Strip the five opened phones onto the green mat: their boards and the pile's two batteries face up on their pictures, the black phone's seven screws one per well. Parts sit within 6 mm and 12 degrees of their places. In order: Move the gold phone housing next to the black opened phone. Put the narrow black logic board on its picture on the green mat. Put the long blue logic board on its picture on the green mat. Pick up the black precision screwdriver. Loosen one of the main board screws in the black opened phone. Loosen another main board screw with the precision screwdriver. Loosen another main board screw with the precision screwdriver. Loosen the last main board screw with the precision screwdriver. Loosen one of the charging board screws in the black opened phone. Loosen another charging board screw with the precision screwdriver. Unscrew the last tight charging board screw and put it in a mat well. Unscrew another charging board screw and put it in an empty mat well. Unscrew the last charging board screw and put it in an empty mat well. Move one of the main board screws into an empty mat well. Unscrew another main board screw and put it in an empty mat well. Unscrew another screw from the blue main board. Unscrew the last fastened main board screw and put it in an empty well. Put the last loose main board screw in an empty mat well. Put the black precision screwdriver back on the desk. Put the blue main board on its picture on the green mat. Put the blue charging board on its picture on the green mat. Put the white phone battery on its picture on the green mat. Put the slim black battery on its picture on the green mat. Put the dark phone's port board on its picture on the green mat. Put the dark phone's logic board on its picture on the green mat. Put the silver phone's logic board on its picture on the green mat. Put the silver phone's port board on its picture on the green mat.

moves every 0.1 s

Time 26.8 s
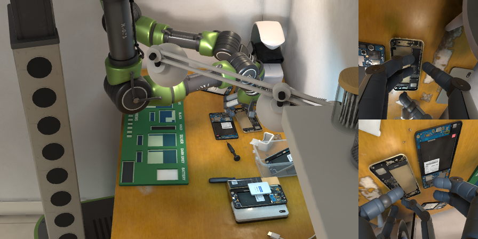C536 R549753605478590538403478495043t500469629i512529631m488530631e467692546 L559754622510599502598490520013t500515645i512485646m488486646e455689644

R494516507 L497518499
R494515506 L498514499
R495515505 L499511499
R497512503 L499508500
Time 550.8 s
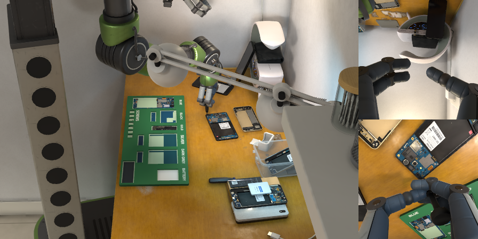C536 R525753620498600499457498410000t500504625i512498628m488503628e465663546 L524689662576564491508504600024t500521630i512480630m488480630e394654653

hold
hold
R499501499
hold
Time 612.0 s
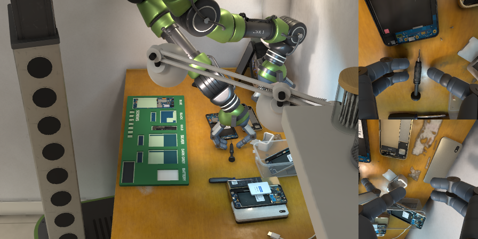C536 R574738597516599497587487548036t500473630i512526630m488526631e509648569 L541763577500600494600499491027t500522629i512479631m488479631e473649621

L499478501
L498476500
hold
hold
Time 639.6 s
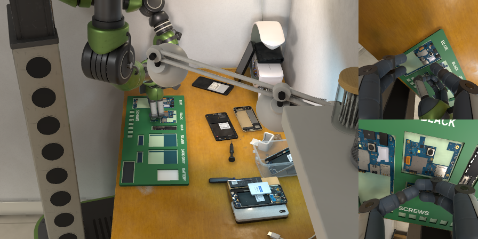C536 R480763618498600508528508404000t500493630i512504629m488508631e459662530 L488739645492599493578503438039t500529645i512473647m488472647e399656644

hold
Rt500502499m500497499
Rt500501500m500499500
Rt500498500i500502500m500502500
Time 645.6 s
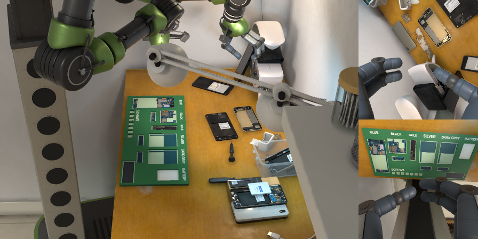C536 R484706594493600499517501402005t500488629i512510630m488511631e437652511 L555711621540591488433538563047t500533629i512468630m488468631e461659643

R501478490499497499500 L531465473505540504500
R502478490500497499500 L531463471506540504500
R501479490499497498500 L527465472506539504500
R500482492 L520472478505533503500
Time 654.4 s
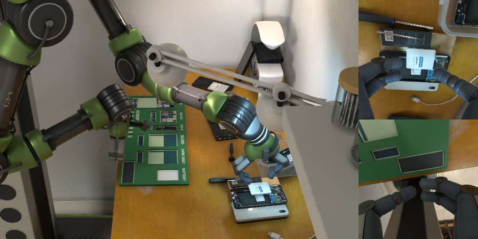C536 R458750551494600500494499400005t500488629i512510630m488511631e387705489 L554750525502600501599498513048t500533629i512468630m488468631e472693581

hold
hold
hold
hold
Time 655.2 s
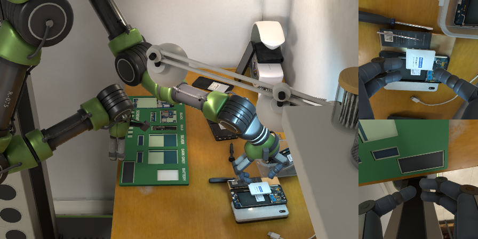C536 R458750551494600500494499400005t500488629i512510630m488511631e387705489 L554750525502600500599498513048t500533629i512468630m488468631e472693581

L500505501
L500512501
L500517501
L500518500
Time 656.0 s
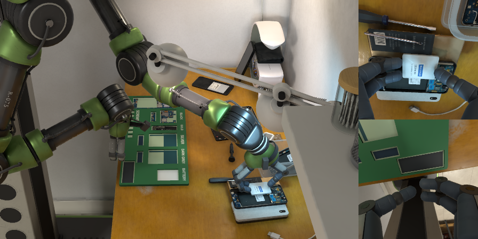C536 R458750551494600500494499400005t500488629i512510630m488511631e387705489 L554758525502600500599498513048t500533629i512468630m488468631e473692581

hold
hold
Lt500501501
hold
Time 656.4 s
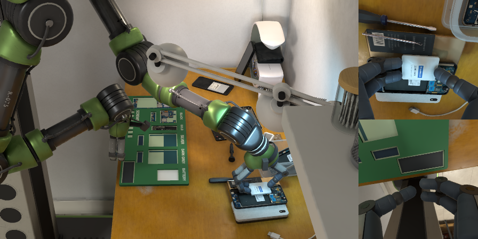C536 R458750551494600500494499400005t500488629i512510630m488511631e387705489 L554759525503600500599497513047t500532629i512468630m488468631e473692580

hold
Lt500496501i500505501m500505500
Li500505500
Lt500495500i500499500m500501500
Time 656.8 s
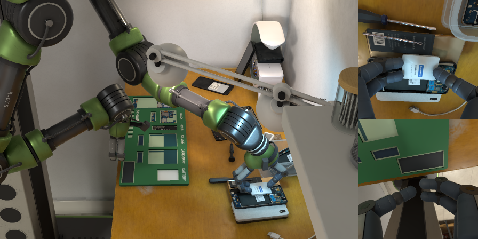C536 R458750551494600500494499400005t500488629i512510630m488511631e387705489 L555758525503600500599497513043t500531630i512471631m488471631e473692580

Lt500499500i500501500
Lt500497498i500502499m500502499
Lt500496498i500504499m500504499
hold
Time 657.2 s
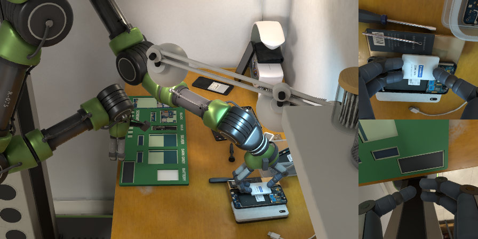C536 R458750551494600500494499400005t500488629i512510630m488511631e387705489 L555758525503600500599497513044t500531629i512470630m488470630e473692580

Li500503500m500503500
hold
hold
L499499502
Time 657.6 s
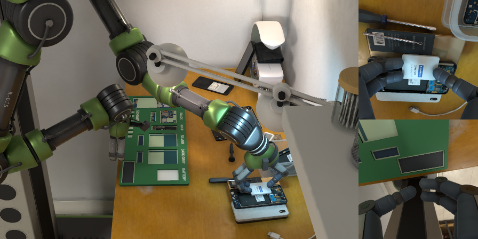C536 R458750551494600500494499400005t500488629i512510630m488511631e387705489 L555758525502600500599498513044t500531629i512470630m488470630e473692580

L499497502
L499494501
L499491501
L499486500
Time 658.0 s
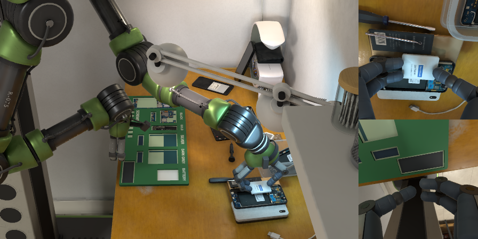C536 R458750551494600500494499400005t500488629i512510630m488511631e387705489 L554757525502600500599498513043t500530629i512470631m488470631e473692581

L499482501
L499485501
L499491501
hold
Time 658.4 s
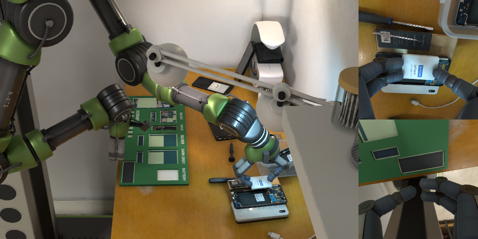C536 R458750551494600500494499400005t500488629i512510630m488511631e387705489 L554753525502600500599498513043t500530629i512470631m488470631e472693581

hold
hold
R510500493500505500500
R522500485500510499500
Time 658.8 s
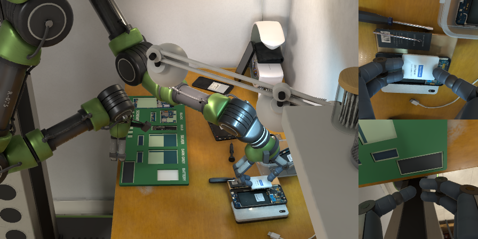C536 R460750549494600500491499400005t500488629i512510630m488511631e387705490 L554752525502600500599498513043t500530629i512470631m488470631e472693581

R536500475500516499500 L499498501i500504499m500504499
R545500468500520498500
R551500464500523498500
R553500462500524498500
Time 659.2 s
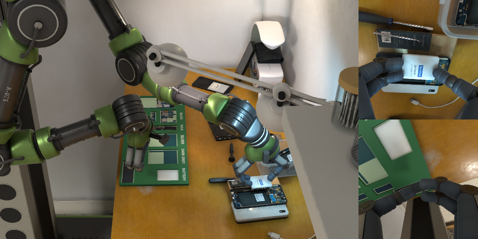C536 R475750539496600502469500405005t500488629i512510630m488511631e387708504 L554752525502600500599498513043t500531629i512470631m488470631e472693581

R554500462500524498500 L500498500
R554500461500523497500
R554500462499523497500
R553500462499523497500 L499498501
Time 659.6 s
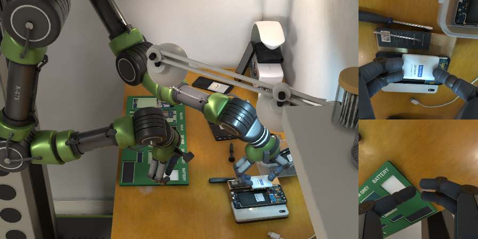C536 R494750526499600503444502417005t500488629i512510630m488511631e398712514 L555752525502600500599498513043t500531629i512470631m488470631e472693581

R553500462499524498500
R553500462499524498500
R554500462499524498500 L499498501
R554500463498524498500 L498498501
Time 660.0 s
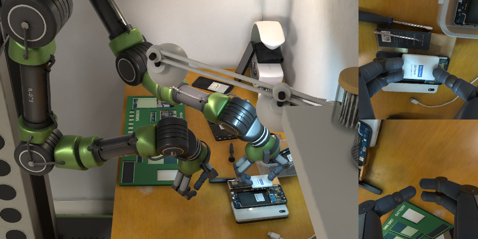C536 R512751512501600503423503436005t500488629i512510630m488511631e414716515 L555752525502600500599498513043t500531629i512470631m488470631e472693581

R554500463498524497500 L495498502
R551499465498522497500 L488499504
R537499474499516498500 L474501509500501500500
R521499485499510499500 L459502513500502500500
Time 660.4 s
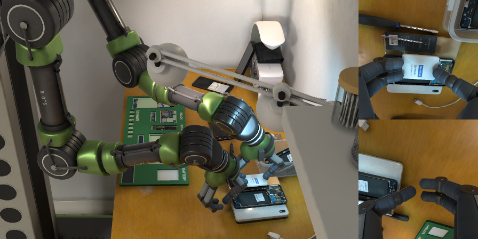C536 R529751501503600501410503456005t500488629i512510630m488511631e428717512 L550752526502600500599498513043t500531629i512470631m488470631e469696583

R507500495 L449504517500503500500
R501500499 L445503518500503500500
R499501501 L444504518499503501500
L444504518500503501500
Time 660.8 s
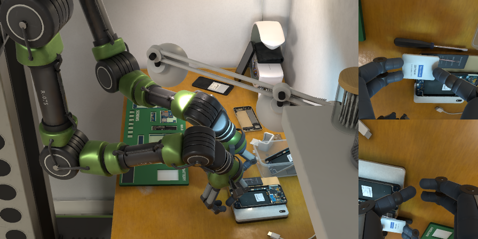C536 R530751500504600500409503458005t500488629i512510630m488511631e430716512 L531753532503600499600498509043t500531629i512470631m488470631e456706592

R500501501 L445505517500503501500
R500501501 L445505518500503501500
L445505518
R499500501 L445504518500503501500
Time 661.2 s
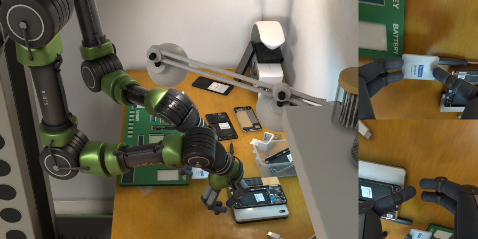C536 R530752500504600500409504458005t500488629i512510630m488511631e430716512 L513755538502600499600498506043t500531629i512470631m488470631e443713603

R499500501 L445504518500503501500
R499501501 L446504517
L455504514500502500500
L466503511500502500500
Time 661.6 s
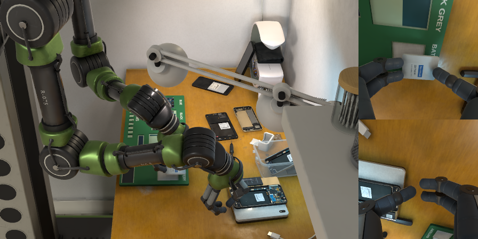C536 R530752500504600500409504458005t500488629i512510630m488511631e430716512 L496756543502600499600498503043t500531629i512470631m488470631e432716614

L480501507
R499500500
hold
L499500500
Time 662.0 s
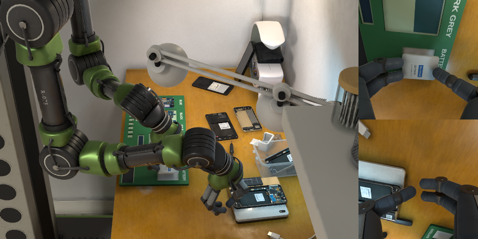C536 R530752500504600500409504458005t500488629i512510630m488511631e430716512 L492757544502600499600498502043t500531629i512470631m488470631e430716617

hold
hold
hold
hold
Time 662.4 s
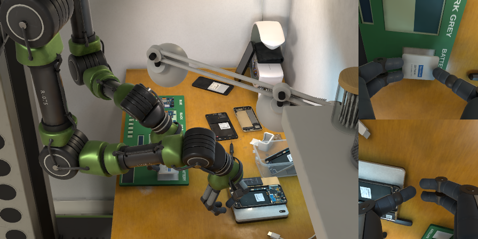C536 R530752500504600500409504458005t500488629i512510630m488511631e430716512 L492757544502600499600498502043t500531629i512470631m488470631e430716617

R499498500 L499500500
hold
hold
hold
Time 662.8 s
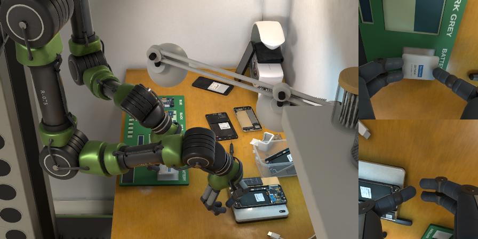C536 R530752500504600500409503458005t500488629i512510630m488511631e430716512 L492757544502600499600498502043t500531629i512470631m488470631e430716617

L499504500
L498509500499500500500
L498513500
L498514500
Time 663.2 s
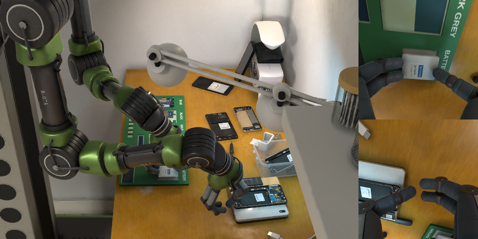C536 R530752500504600500409503458005t500488629i512510630m488511631e430716512 L492760544501600499600499502043t500531629i512470631m488470631e430716617

L499511500500501500500
L499509500
L499506500
L499504500
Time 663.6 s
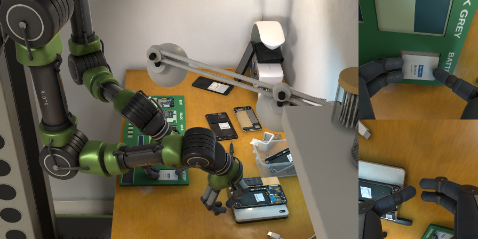C536 R530752500504600500409504458005t500488629i512510630m488511631e430716512 L492763544501600499600499501043t500531629i512470631m488470631e430716618

hold
hold
hold
hold
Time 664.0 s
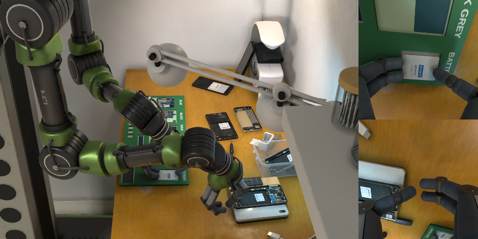C536 R530752500504600500409504458005t500488629i512510630m488511631e430716512 L492763544501600498600499501043t500531629i512471631m488471630e430716618

L499499500
hold
hold
hold
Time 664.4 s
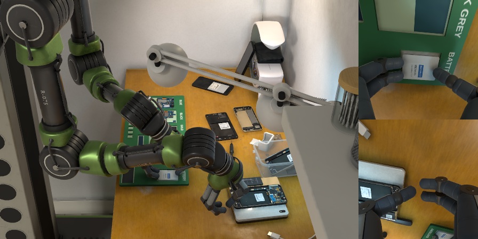C536 R530752500504600500409503458005t500488629i512510630m488511631e430717512 L492763543501600499600499501043t500531629i512471631m488471630e430716618

L499500501t500497499i500503499m500503499
Lt500499500i500501500m500501500
Lt500501500i500499500m500499500
Lt500502501i500497500m500497500
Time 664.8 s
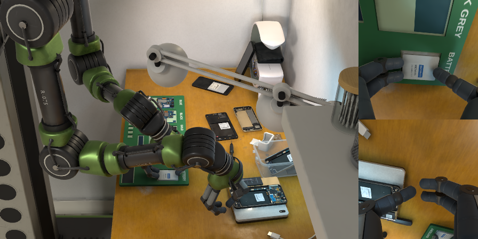C536 R530752500504600500409504458005t500488629i512510630m488511631e430716512 L492763543501600499600499501044t500531629i512470631m488470630e430716618

hold
hold
hold
L500498501t500502500
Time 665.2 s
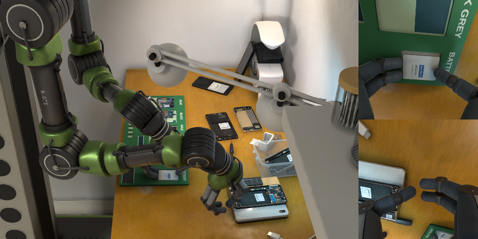C536 R530752500504600500409504458005t500488629i512510630m488511631e430716512 L492763544501600499600499501047t500532630i512468631m488468630e430716618

L500494501
L499485501
L499477500
L499479500
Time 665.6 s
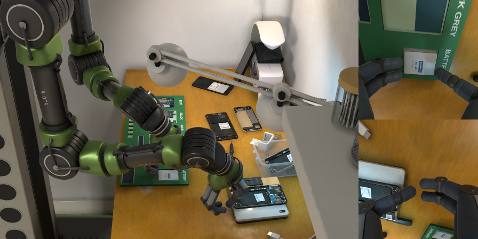C536 R530752500504600500409503458005t500488629i512510630m488511631e430716512 L492758544501600499600499501049t500534630i512468631m488468630e430716617

hold
hold
hold
hold
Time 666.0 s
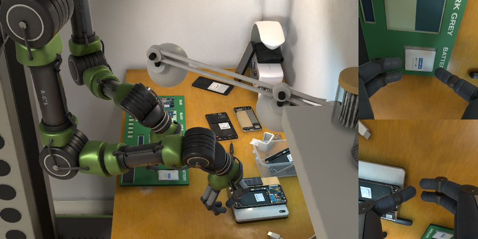C536 R530752500504600500409503458005t500488629i512510630m488511631e430716512 L492756544501600499600499501049t500534630i512468631m488468630e430716617

L496502496500500502500
L492504491500500503500
L489505487500500505500
L488505487500500505500
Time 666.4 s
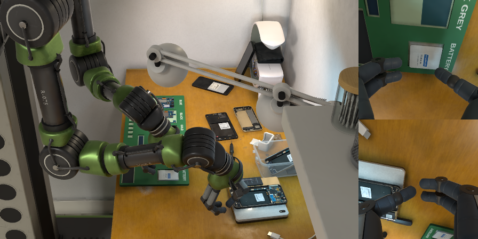C536 R530752500504600500409503458005t500488629i512510630m488511631e430716512 L490757541497600499600503501049t500534630i512468631m488468630e431716615

L488505487500500505500
L488506488501500505500
L490506489500500504500
L493507493500500503500
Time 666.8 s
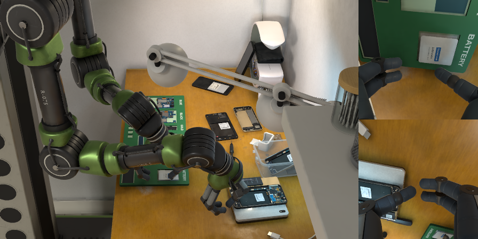C536 R530752500504600500409504458005t500488629i512510630m488511631e430716512 L486760536492600500600508501049t500534630i512468631m488468630e432716612

L496507497
L498506499
L499504500
hold
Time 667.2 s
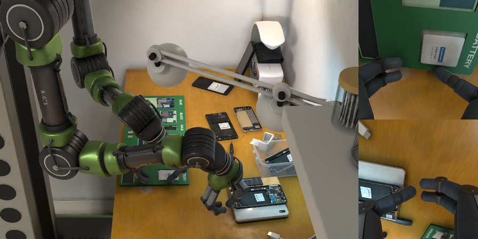C536 R530752500504600500409504458005t500488629i512510630m488511631e430716512 L485762536491600499600509501049t500534630i512468631m488468630e433716611

hold
hold
L499499502
L499499503
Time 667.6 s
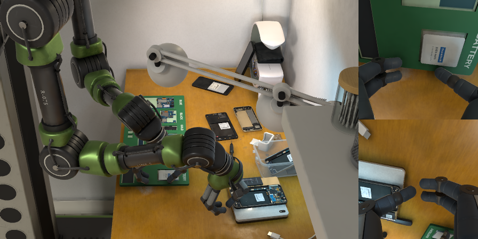C536 R530752500504600500409504458005t500488629i512510630m488511631e430716512 L485762536491600499600509501049t500534630i512468631m488468630e433716611

L498499505
L498500505
L498499505
L499498504
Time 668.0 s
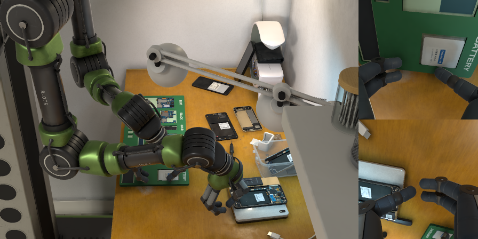C536 R530752500504600500409504458005t500488629i512510630m488511631e430716512 L485762537491600499600509501049t500534630i512468631m488468630e432716613

L499494503
L499490501
L499482501
L499478500
